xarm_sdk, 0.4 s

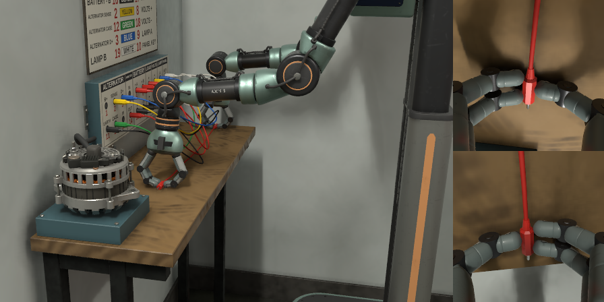R 539 -318 1, 7 -14 -99, 100 0 8, 10, tips 0 -15 129, 12 13 130, -12 12 131. L 539 274 0, 7 15 -99, -100 0 -8, 10, tips 0 15 129, 12 -12 130, -12 -12 131. Base. Camera 113 1509 501, 20 -93 -30, -98 -21 1
right.set_servo_cartesian([539.1, -318.1, 0.6, 175.6, 8.3, 89.3])
right.set_gripper_position(70)
right.move_thumb(0.0, -15.2, 129.3)
right.move_index(11.5, 12.8, 130.4)
right.move_middle(-11.5, 11.6, 131.3)
left.set_servo_cartesian([539.4, 273.9, 0.3, -175.6, 8.6, -89.3])
left.set_gripper_position(66)
left.move_thumb(0.0, 14.5, 129.1)
left.move_index(11.5, -12.5, 130.1)
left.move_middle(-11.5, -12.4, 130.7)
base.move(0.0, 0.0, 0.0)

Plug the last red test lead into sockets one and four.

right.set_servo_cartesian([537.9, -318.1, -1.6, 175.8, 8.3, 89.3])
right.set_gripper_position(0)
right.move_thumb(0.0, -8.4, 125.0)
right.move_index(11.5, 7.7, 127.3)
right.move_middle(-11.5, 7.6, 128.0)
left.set_servo_cartesian([537.9, 273.7, -2.5, -175.8, 8.6, -89.3])
left.set_gripper_position(0)
left.move_thumb(0.0, 8.4, 126.0)
left.move_index(11.5, -7.0, 127.7)
left.move_middle(-11.5, -6.0, 127.2)
base.move(0.1, 0.0, 0.0)
